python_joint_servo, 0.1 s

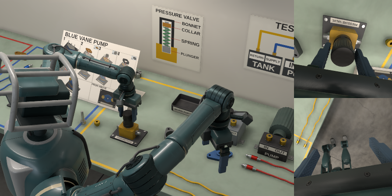R joints 137 27 -122 69 -49 99 -146, 504 -202 402, 0 0 -100, 0 -100 0, 110. L joints 115 77 -124 112 91 -80 -105, 389 384 109, 0 0 -100, -67 74 1, 53. Torso joints 421. Base. Camera 48 -1073 1363, 22 76 -61, 96 -29 -1
right.servo_j([2.399, 0.463, -2.134, 1.205, -0.858, 1.731, -2.555])
right.gripper.move(0.110)
left.servo_j([2.013, 1.346, -2.169, 1.957, 1.596, -1.388, -1.826])
left.gripper.move(0.053)
torso.move(0.421)
base.move(0.000, 0.000, 0.000)

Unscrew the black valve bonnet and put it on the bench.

right.servo_j([2.400, 0.462, -2.133, 1.203, -0.858, 1.732, -2.555])
left.servo_j([2.003, 1.345, -2.159, 1.953, 1.598, -1.391, -2.048])
left.gripper.move(0.016)
